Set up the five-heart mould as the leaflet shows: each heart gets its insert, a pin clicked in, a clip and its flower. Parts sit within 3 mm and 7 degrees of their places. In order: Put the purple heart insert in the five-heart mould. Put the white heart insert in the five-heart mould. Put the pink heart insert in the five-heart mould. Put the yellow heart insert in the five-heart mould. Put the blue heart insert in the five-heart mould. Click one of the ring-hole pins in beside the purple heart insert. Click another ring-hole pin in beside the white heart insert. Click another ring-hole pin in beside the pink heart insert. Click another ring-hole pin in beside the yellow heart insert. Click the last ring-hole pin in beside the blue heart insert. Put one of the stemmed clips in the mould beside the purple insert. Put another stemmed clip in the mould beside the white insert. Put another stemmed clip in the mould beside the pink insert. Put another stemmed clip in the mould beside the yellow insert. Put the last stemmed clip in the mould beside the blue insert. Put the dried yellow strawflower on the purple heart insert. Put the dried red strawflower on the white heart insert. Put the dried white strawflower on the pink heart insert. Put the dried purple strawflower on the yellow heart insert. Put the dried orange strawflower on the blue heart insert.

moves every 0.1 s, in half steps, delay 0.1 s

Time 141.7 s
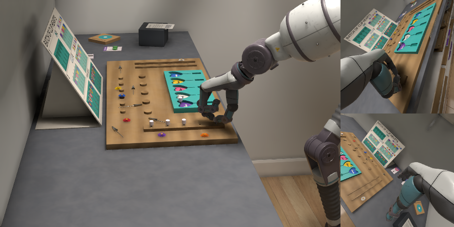C524 R501609789499600499412499453119t521486652i530630654m506630655e599478835 L535671615487599492583507444000t524456633i527429635m509446582e653559567

L499468501i500503499m500499497e521520491
L486466508i500501500m500498499e511516495
L468466516t500499500m500499501e486502505
L447468534m500500504
L428470552m500501504
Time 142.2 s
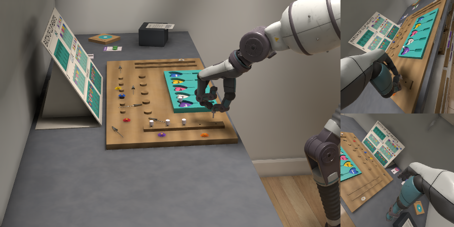C524 R501609789499600499412499453119t521486652i530630654m506630655e599478835 L531662618487599492583507444000t524455633i527431635m509445580e651561567

L417482573m500501503e410490541
L417494587m500500502e400492551
L429500600i500502500e405496554
L445500607t500498499e418494553
L463504615i500502499m500500499e424502553
